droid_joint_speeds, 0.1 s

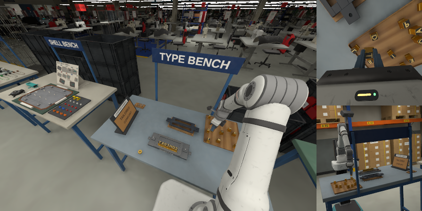R joints 1 37 104 0 39 -64, 595 -10 97, 0 0 -100, 89 -45 0, 19. Torso joints 594. Base. Head 23 42. Camera 1 183 753, 68 29 -67, 39 -92 0

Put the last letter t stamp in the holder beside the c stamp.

[-0.45, -0.28, 0.53, -0.02, -0.22, -0.02, 1.00, 0.000, 0.000, 0.000, 0.00, 0.00, 0.00]
